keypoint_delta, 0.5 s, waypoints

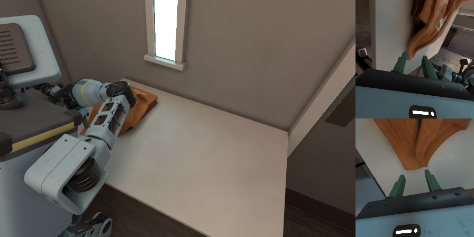R -482 783 723, -1 100 0, 93 1 -37, 51. L -593 775 861, 77 57 -28, 54 -82 -19, 39. Base. Camera 887, 4 70 71, 100 -5 0

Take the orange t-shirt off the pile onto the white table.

R493503503501499500500499499 L500500500500501499500501499 B500500500
